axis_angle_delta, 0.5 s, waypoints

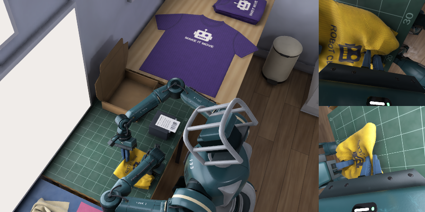R 450 22 61, -27 36 -90, 96 3 -27, 8. L 327 16 16, 18 -1 -98, -98 -4 -18, 8. Base. Camera 12 729 1579, 23 -56 -79, -89 -45 6

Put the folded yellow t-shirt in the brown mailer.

right rotation: 0.02 1.00 -0.03 0.5; gripper: 0.8
left position: 0.2 0.0 -0.1; gripper: 0.6
base: 0.0 0.0 0.0
